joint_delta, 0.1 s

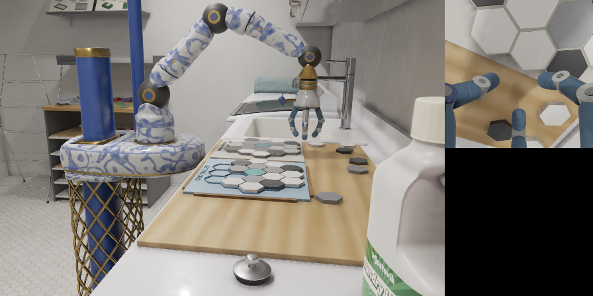R joints 1 36 -1 82 1 62 -87, 589 -10 75, 0 0 -100, 7 100 0, 50, tips 0 -33 146, 29 16 146, -29 17 146. Torso joints 586. Base. Camera 529 -1258 328, -17 96 -24, 98 18 0

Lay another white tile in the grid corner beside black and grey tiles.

R453544506438497513559500t500500500i500500500m500500500 B500500500
